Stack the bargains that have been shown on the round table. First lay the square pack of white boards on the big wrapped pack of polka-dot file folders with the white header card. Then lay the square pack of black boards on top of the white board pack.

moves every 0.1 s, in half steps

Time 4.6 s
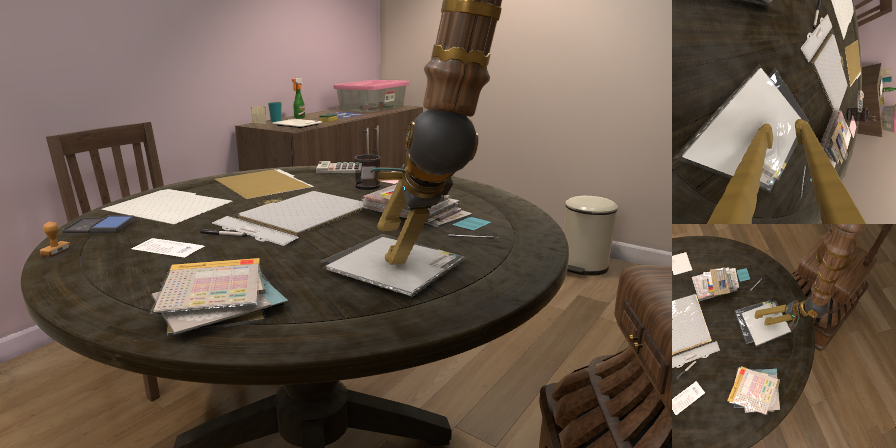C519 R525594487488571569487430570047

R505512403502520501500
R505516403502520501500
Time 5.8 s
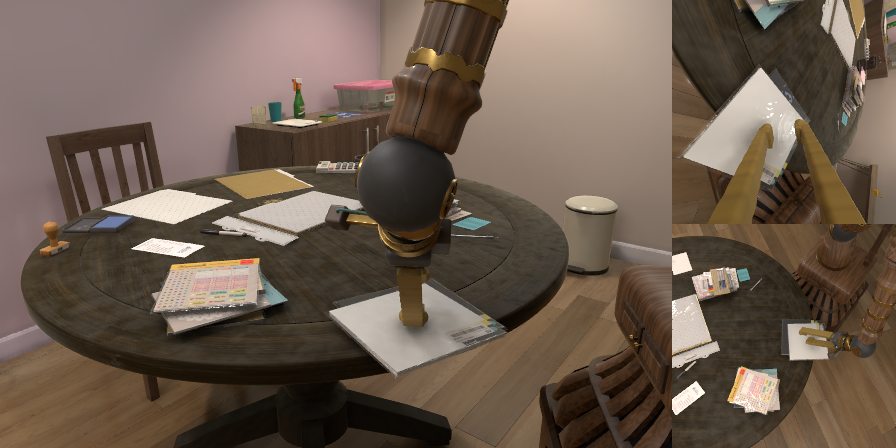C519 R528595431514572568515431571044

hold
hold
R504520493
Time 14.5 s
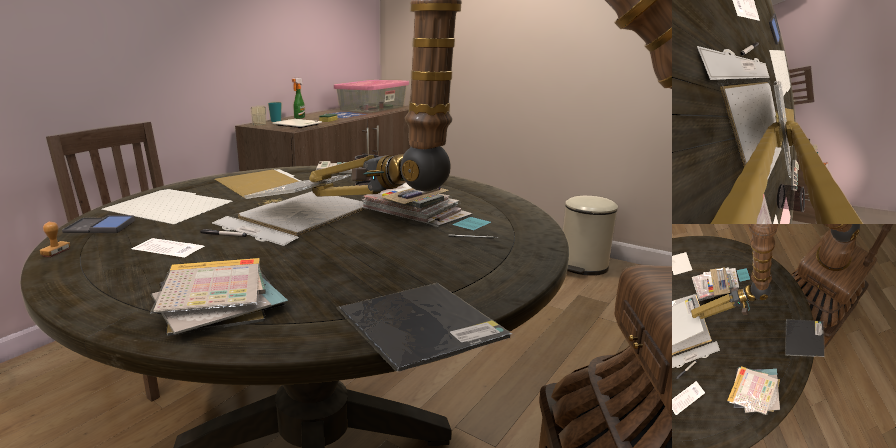C519 R488582557434526571482404519007

hold
R503514497498500499500
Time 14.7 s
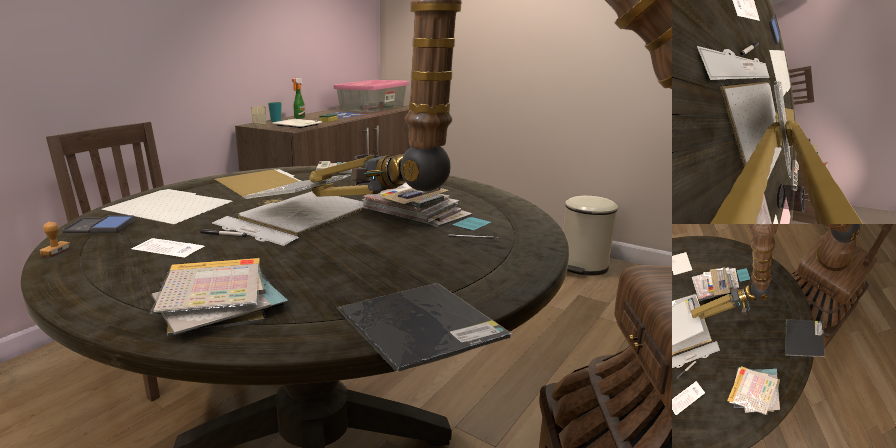C519 R488582557434527571482404520007

R505530497497500497500
R505532497495500496500
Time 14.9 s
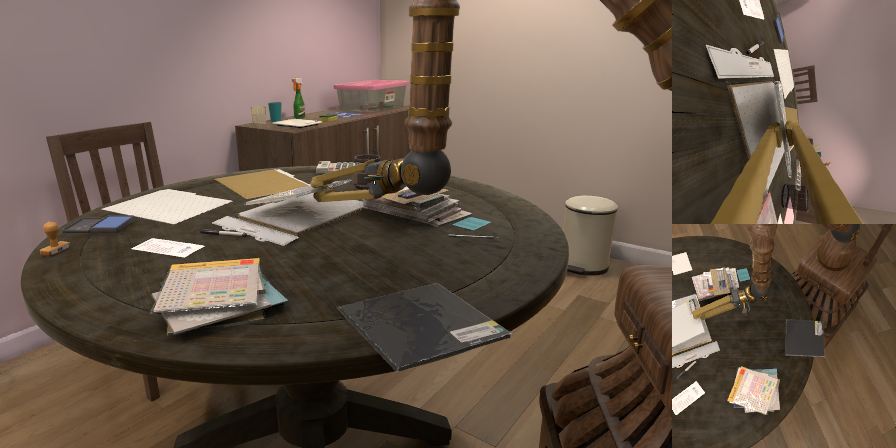C519 R488586557435529570480404521007

R504528498495500496500
R503522497497500497500
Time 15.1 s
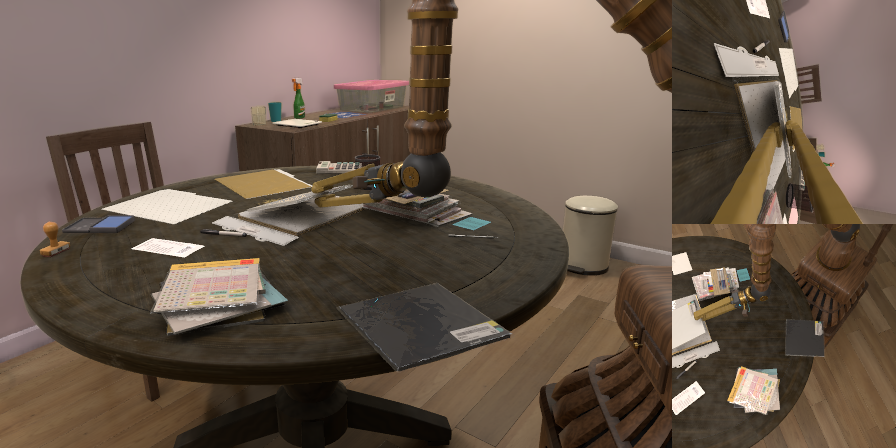C519 R489589557435531570479405523007

R503516497497500497540
R501510498495500496540
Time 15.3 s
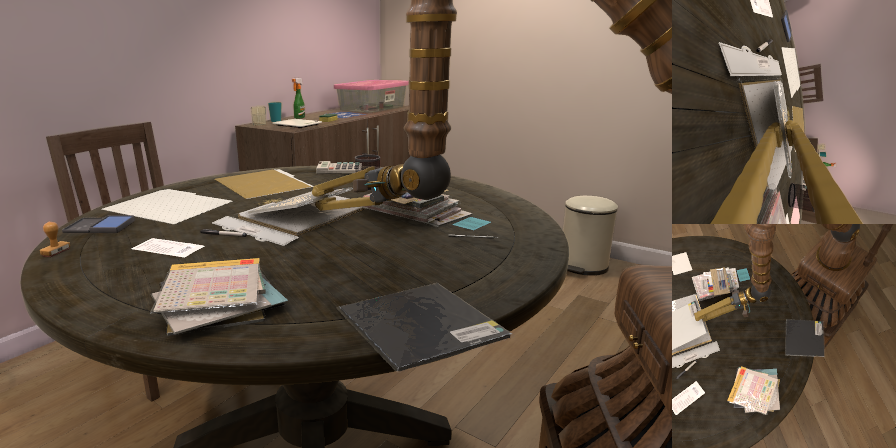C519 R489591556436532570478405523007

R500502500494500495540
R499498502491500492540
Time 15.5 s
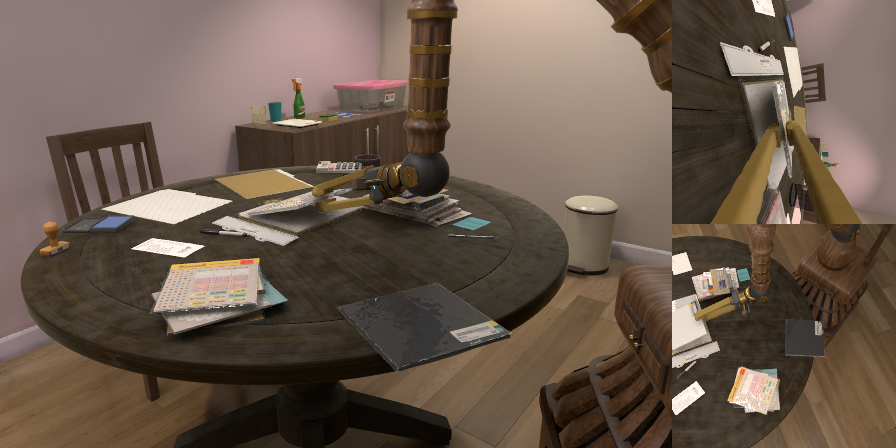C519 R489591556437535569476406525012

R499498502488500492540
R499500502488500489534
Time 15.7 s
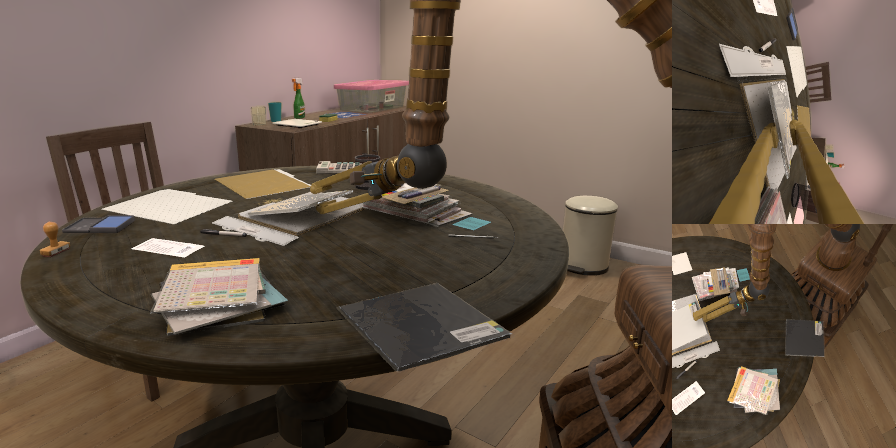C519 R489591557438540567473408529028

R502500501486500488500
R504510498480500483500
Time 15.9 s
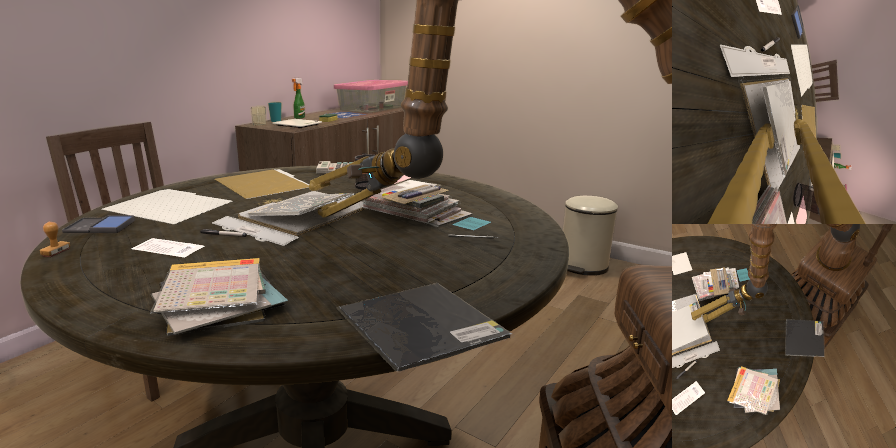C519 R489592557440547565468412534046

R505518494476500479500
R511518488474500478500
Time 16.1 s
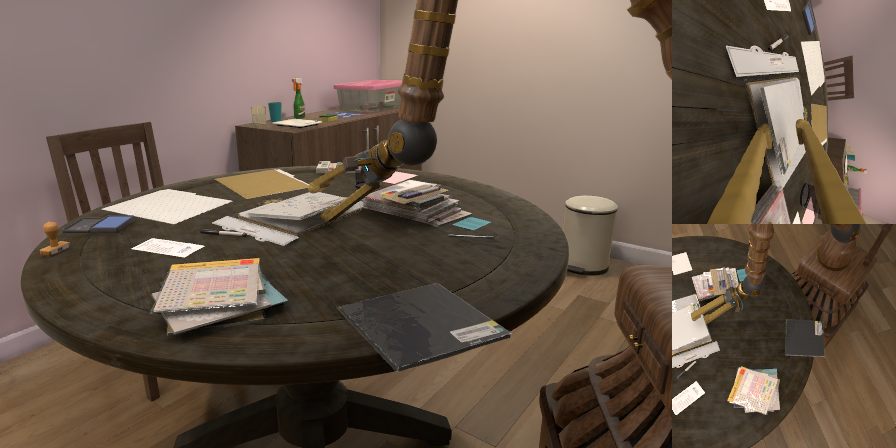C519 R490594556444557561462418542050

R515516486477500480500
R512516489480500483500
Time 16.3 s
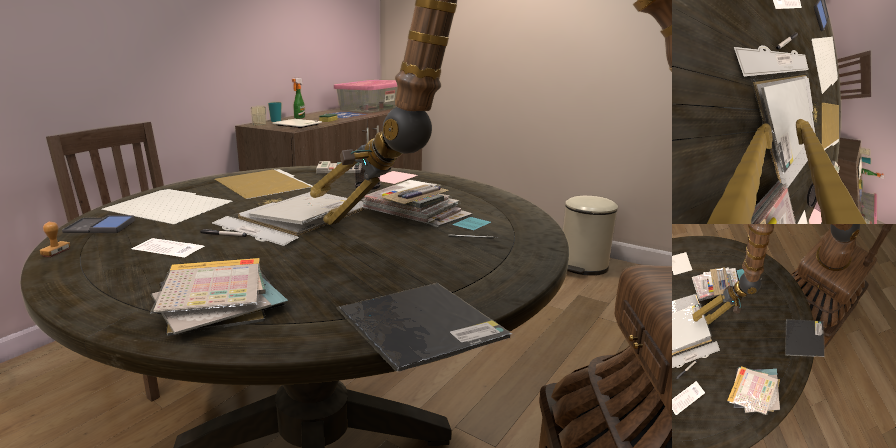C519 R491596555449565556456424548050

R511514491483500485500
R516508485488500489500
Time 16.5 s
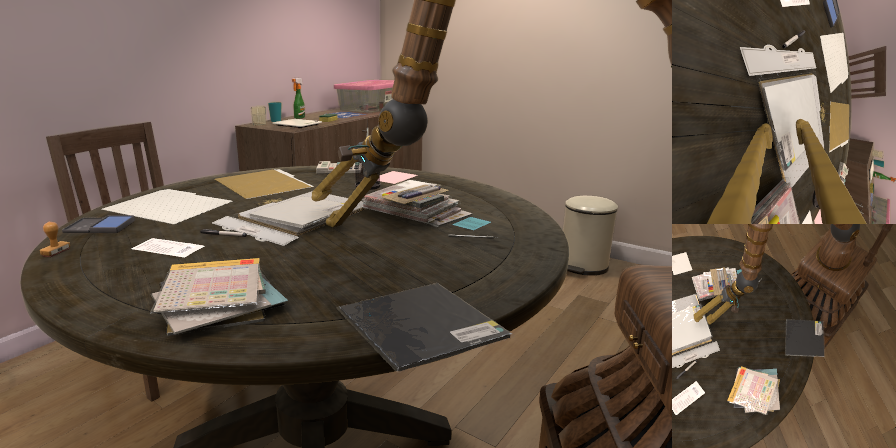C519 R492597553452570552453429552050

R519504482491500492500
R513500488
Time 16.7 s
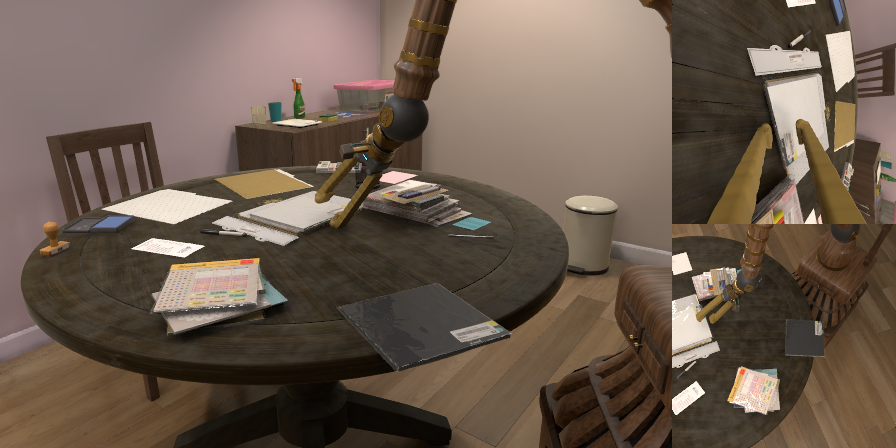C519 R494597551453573550451431554050

hold
hold
hold
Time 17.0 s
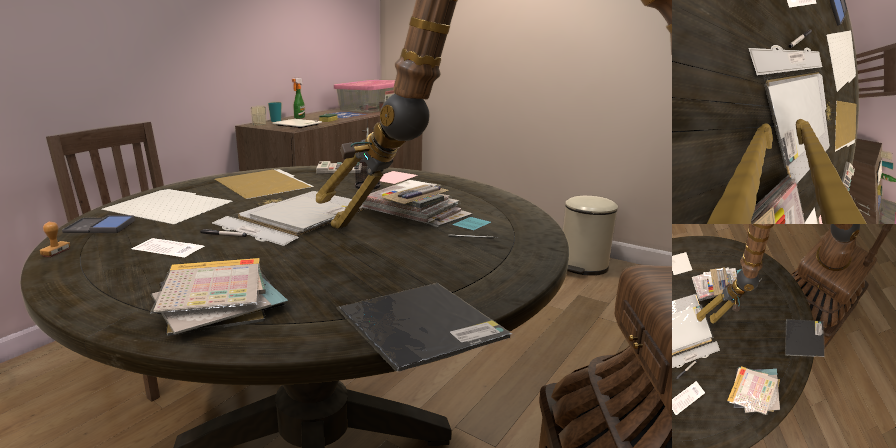C519 R495597551454573550451432554050

R505490483500502500500
R509478460502504501500
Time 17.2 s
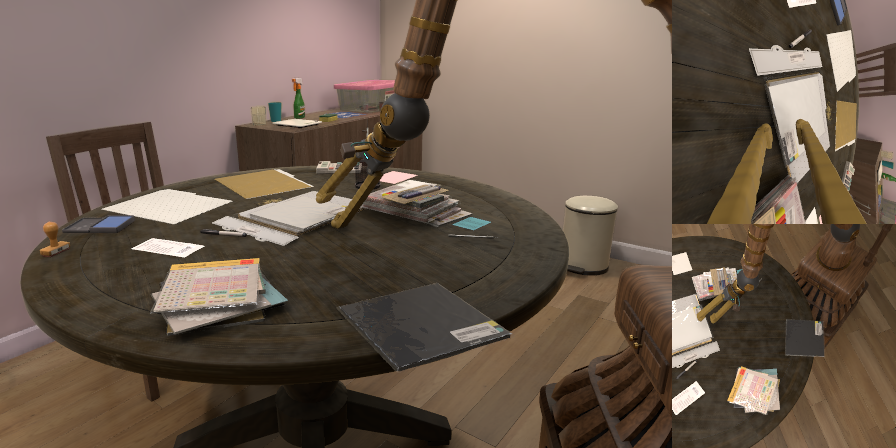C519 R495597550454573550451432554050

R513470437503508503500
R519468418503512503500
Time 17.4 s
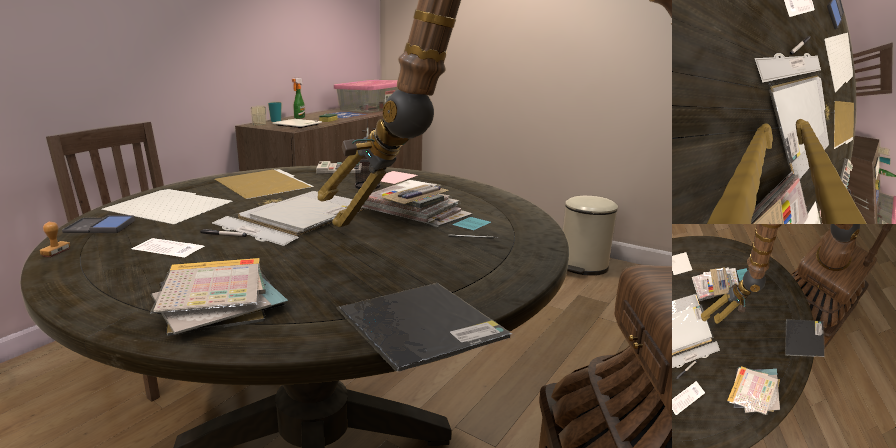C519 R497594543455572553453431555050

R521470407505514504500
R522480402506516502500
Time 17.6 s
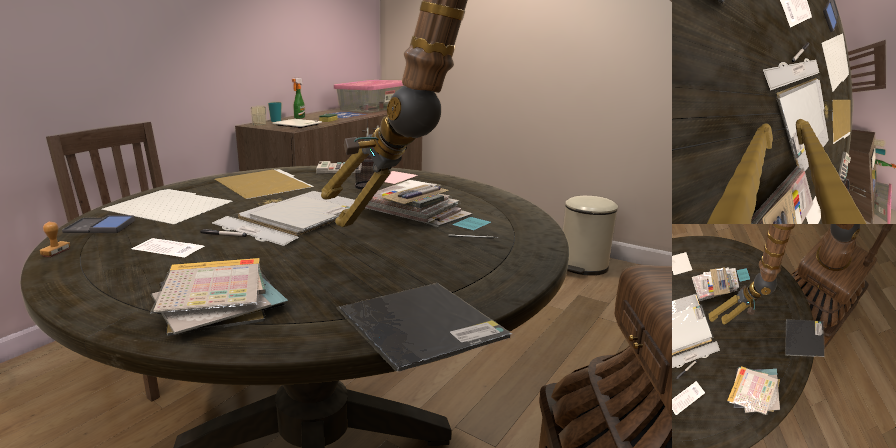C519 R499590533456570556457429556050

R524484404507516504500
R524488404507516504500
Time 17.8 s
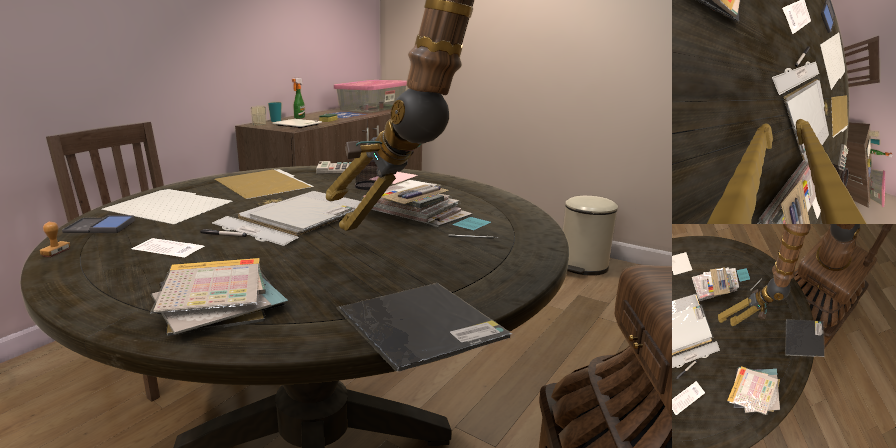C519 R502588522459568561462426556050

R522492405507516504500
R524494406507516504500
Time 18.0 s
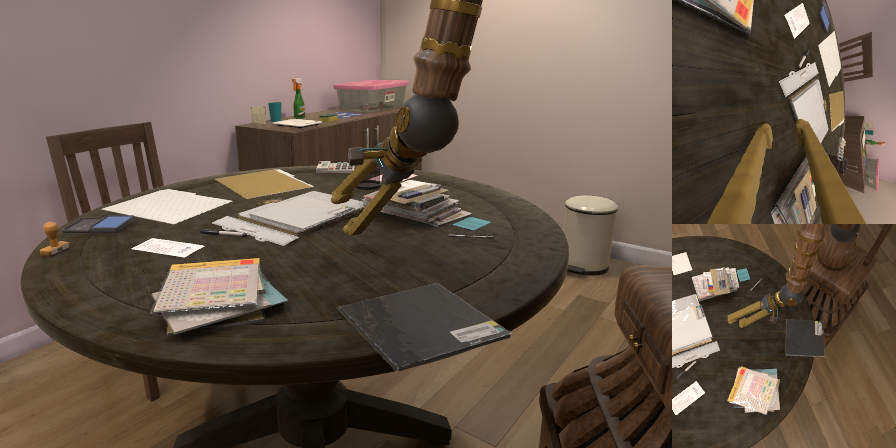C519 R504587511462565566467424556050

R524494406509514505500
R525494405509512505500
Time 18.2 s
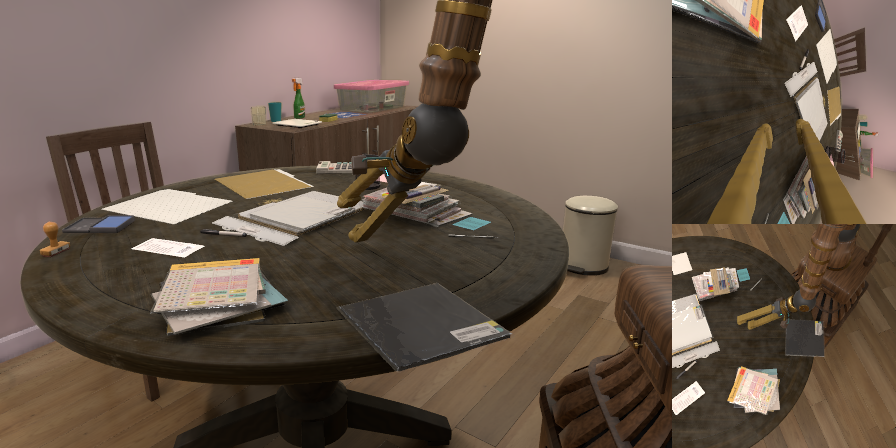C519 R507586501464562570472421555050

R526496403509510505500
R528498402510510504500
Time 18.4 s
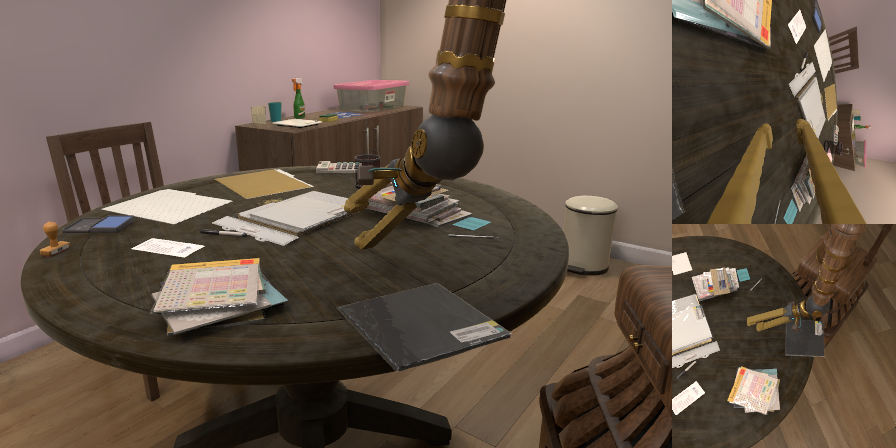C519 R510586490466558574476419553050

R531500402510510504500
R531502402510508504500
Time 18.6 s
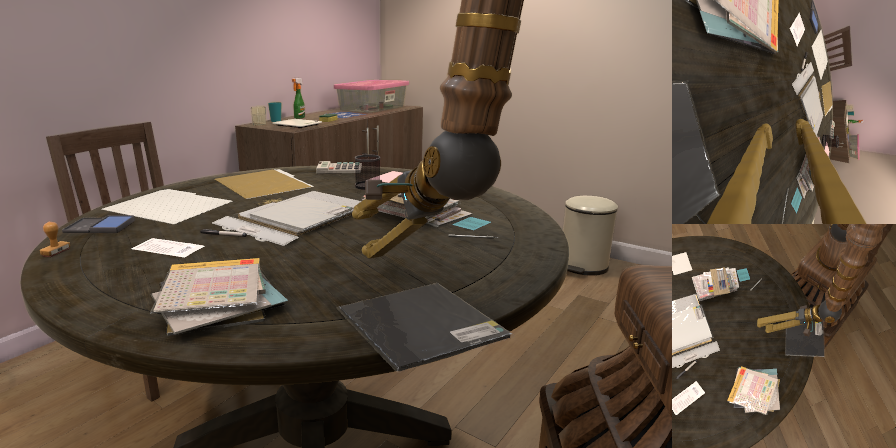C519 R514586479468554577479416550050

R532504403512506505500
R532504403512504505500
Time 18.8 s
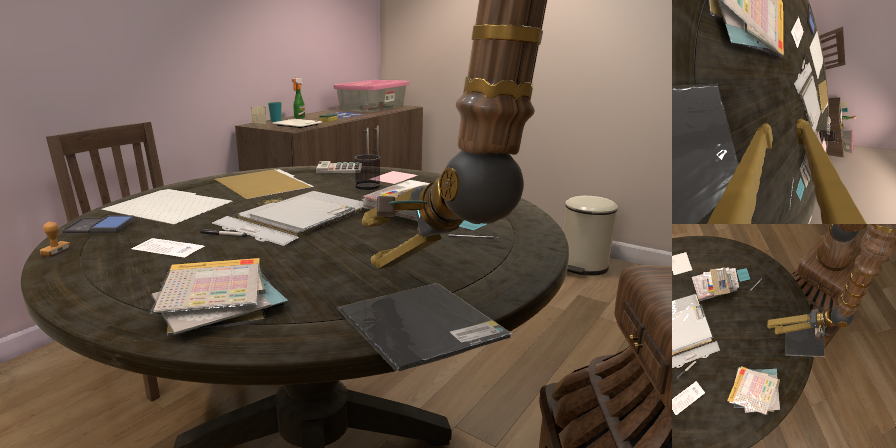C519 R518586468468550581482413546050

R532504403512504505500
R533506402513504503500
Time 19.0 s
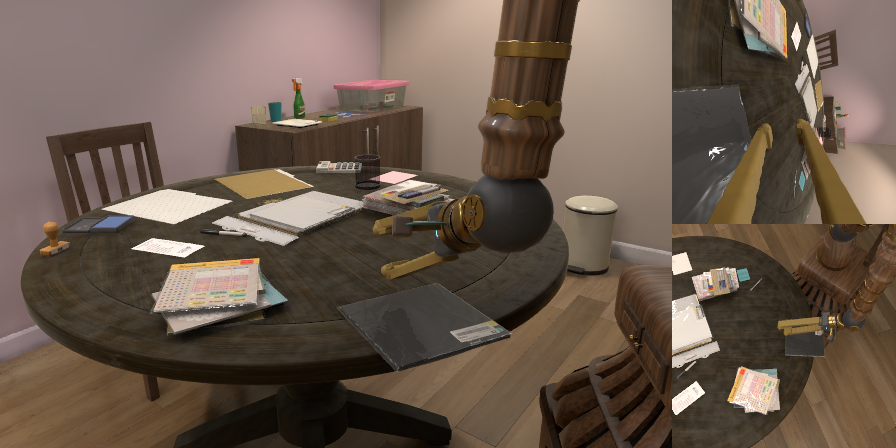C519 R521586457468545583485411542050

R533506402513504503500
R532506403513502503500
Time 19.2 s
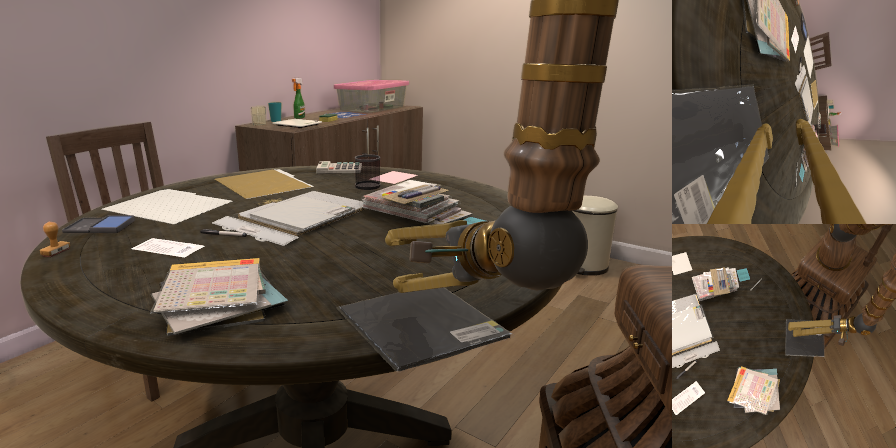C519 R525587446468540586486408537050

R532508403513502503500
R533508402513504506500
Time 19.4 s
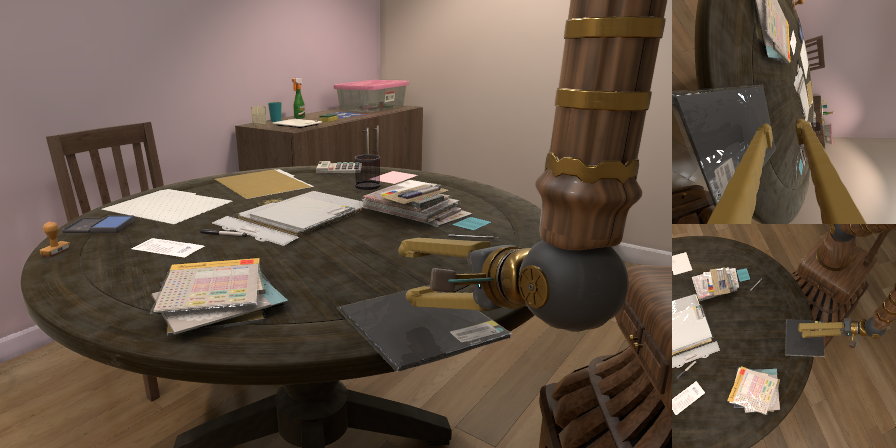C519 R529587435468535588488406533050

R533508402513504506500
R532506403513502503500
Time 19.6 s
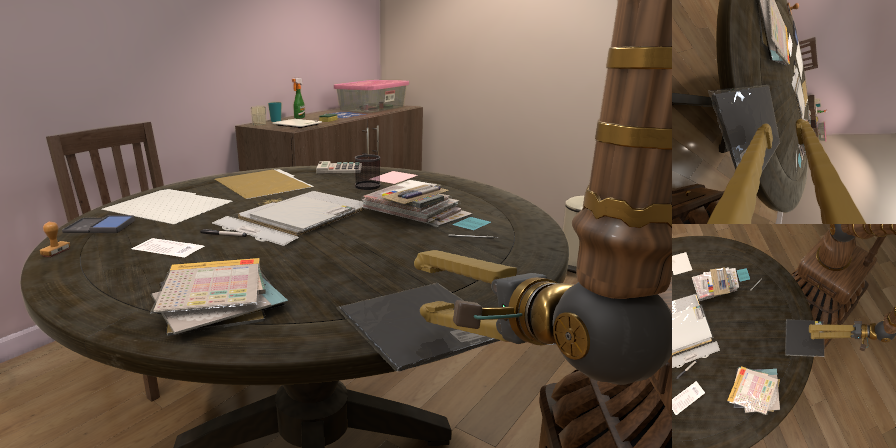C519 R534588424468529590491404528050

R532506406513502503500
R530506409513504503500
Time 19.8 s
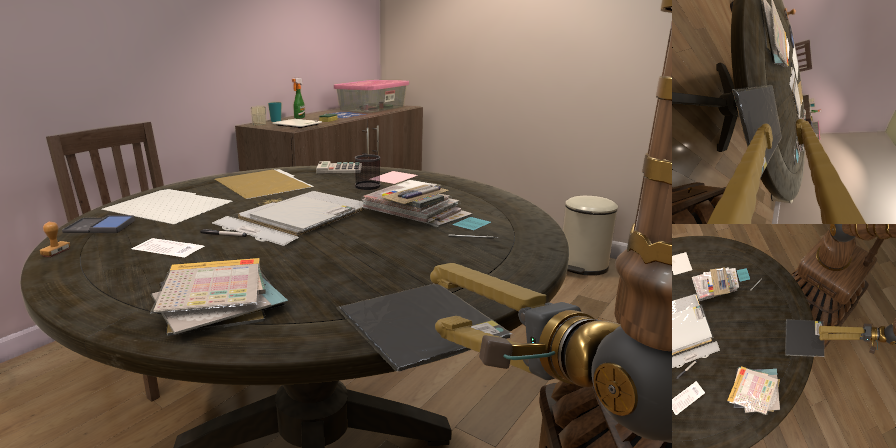C519 R538589413468524592492403523050

R525506423510502504500
R518504444509502502500
